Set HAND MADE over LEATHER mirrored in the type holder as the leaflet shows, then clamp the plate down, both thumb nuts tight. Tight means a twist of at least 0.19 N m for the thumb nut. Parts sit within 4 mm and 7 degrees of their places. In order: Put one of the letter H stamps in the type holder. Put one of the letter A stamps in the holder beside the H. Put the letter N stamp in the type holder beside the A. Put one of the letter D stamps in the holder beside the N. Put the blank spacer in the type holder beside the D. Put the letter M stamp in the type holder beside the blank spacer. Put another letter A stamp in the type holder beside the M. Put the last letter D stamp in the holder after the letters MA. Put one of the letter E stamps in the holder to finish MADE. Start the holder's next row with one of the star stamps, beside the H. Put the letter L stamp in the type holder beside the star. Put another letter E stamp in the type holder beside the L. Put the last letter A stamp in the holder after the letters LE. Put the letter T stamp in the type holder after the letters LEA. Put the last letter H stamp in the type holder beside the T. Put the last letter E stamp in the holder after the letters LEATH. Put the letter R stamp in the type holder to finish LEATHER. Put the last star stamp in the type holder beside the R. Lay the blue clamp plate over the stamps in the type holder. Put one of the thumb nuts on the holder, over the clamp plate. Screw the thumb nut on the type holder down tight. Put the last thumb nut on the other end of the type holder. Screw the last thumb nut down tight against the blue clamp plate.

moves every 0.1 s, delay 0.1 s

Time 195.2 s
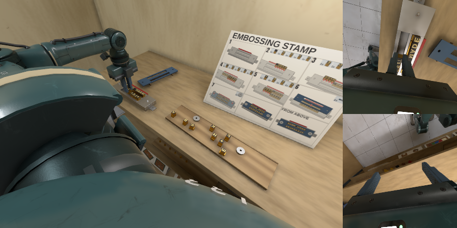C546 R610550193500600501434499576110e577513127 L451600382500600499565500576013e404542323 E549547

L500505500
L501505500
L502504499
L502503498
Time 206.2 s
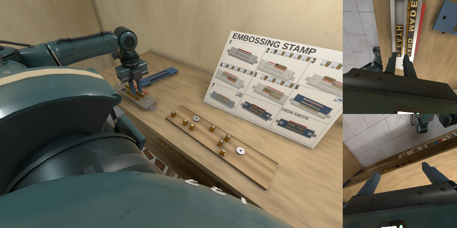C546 R610550193500600501434499576110e578514127 L465597371500600500581500558019e405542326 E549547

L551500460499523499500e521494523
L552500459499522499500
L552500458500522500500
L552500459500523500500
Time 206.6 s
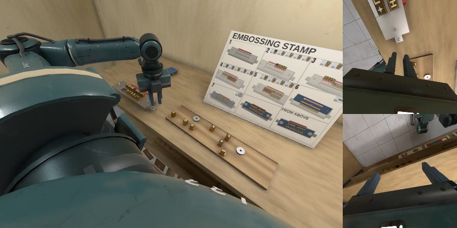C546 R610550193500600501435499576110e578514127 L487597353500600500596500527019e414540335 E549547

L552500459499523499500
L552500459499523499500e556490529
L551500459500523500500e563488526
L551500459500523500500e569489520
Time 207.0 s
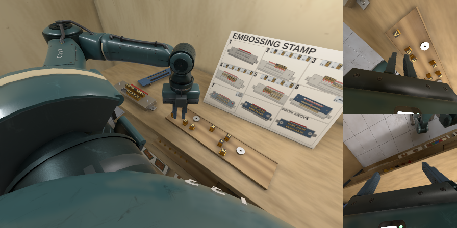C546 R610550193500600501434499576110e578514127 L510597335500600500600500493019e436536349 E549547

L550500460499522499500e569491512
L547501461499521499500
L541504466500518499500
L533507473500515500500
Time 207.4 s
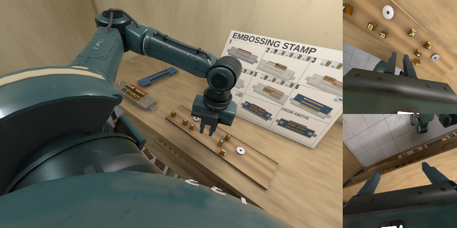C546 R610550193500600501435499576110e577514127 L531597318500600500592500460019e466532355 E549547

L523508482500510500500
L515507489500506499500
L507504494500503499500
hold
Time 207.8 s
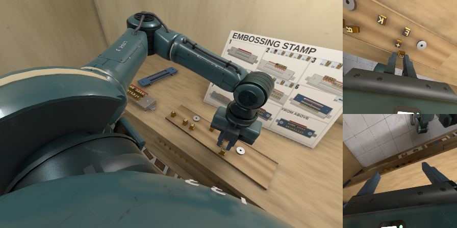C546 R610550193500600501434499576110e577514127 L542600309499600500584501446019e482533353 E549547

L501500500
hold
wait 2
L500504501
L500507501
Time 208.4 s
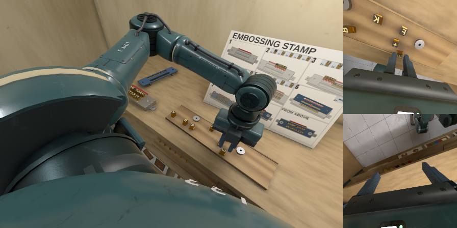C546 R610550193500600501434499576110e578514127 L543600308500600500583500445019e483533353 E549547

L500509500499500500500
L500509500
L500508500
L500506500
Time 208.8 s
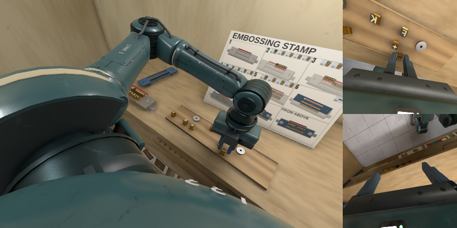C546 R610550193500600501434499576110e578514127 L543604308500600499583500445019e483535353 E549547

L500504500
hold
hold
L500500500500500500481
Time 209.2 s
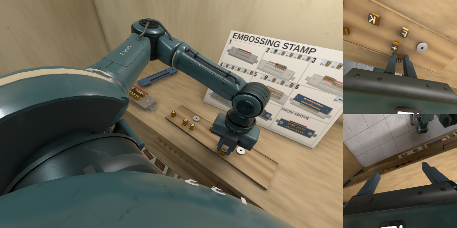C546 R610550193500600501434499576110e578514127 L543606308500600499584500445019e484536353 E549547

hold
hold
hold
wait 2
L500494500
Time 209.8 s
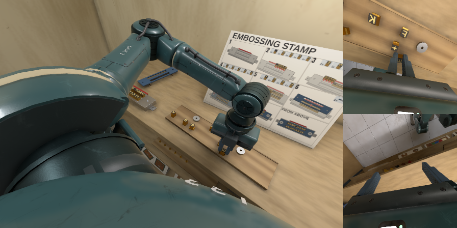C546 R610550193500600501434499576110e578514127 L543606308500600499584500445013e484536353 E549547

L500488500
L500482500
L499478501
L495478504500498500500e491486501
